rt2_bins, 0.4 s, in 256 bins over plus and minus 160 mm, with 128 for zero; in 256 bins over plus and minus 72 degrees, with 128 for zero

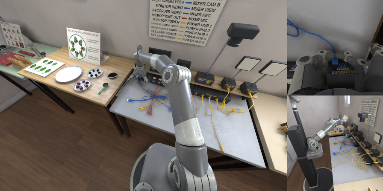R 670 405 20, 2 5 -100, 11 99 5, 0, tips 0 -13 158, 30 111 167, 0 9 161, -30 111 167. Base. Head 16 52. Camera 12 178 701, 59 17 -79, 28 -96 0

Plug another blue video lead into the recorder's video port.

0 132 127 128 128 128 128 255 128 130 127 128 125 130 128 126 126 128 125 130 128 128 128 128 128
